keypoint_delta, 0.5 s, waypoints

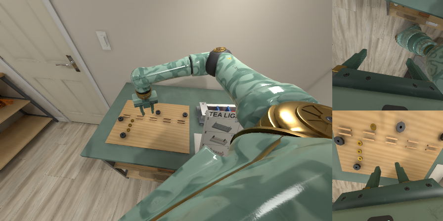R -99 454 389, 0 100 0, 96 0 27, 40. L -416 268 -9, 0 100 0, 99 0 -13, 110. Base. Head -37 49. Camera 1465, 0 75 66, 100 0 0

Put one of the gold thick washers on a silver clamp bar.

R375534475500499493495499507 L500500500500500500500500500 E500500
